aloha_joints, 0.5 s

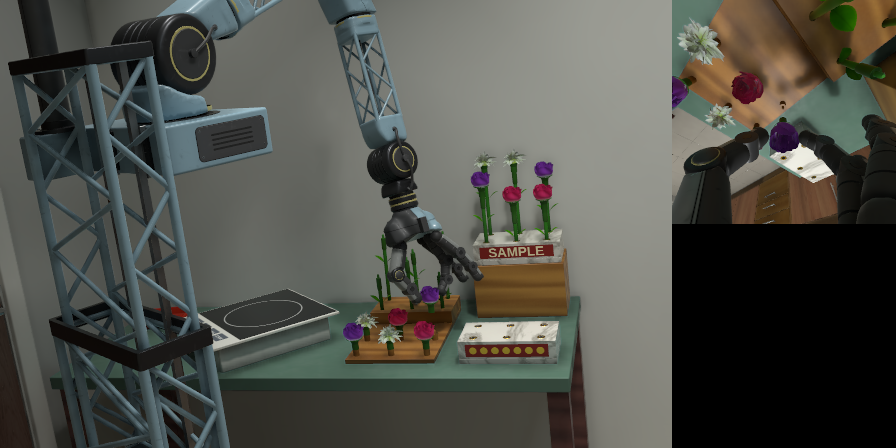R joints -12 65 -16 119 11 -1 9, 538 -95 120, -3 -25 -97, 96 -26 4, 40, tips 0 -33 176, 30 107 170, 0 30 178, -30 106 170. Torso joints 846. Camera -715 -1321 666, 63 75 -21, 74 -66 -13
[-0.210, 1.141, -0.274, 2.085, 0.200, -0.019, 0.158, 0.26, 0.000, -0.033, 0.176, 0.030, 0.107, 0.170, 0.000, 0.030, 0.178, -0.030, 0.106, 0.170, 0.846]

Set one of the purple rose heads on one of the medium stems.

[-0.371, 0.961, -0.336, 2.171, 0.232, 0.114, 0.203, 0.16, 0.000, -0.030, 0.175, 0.030, 0.106, 0.170, 0.000, 0.026, 0.177, -0.030, 0.106, 0.170, 0.846]
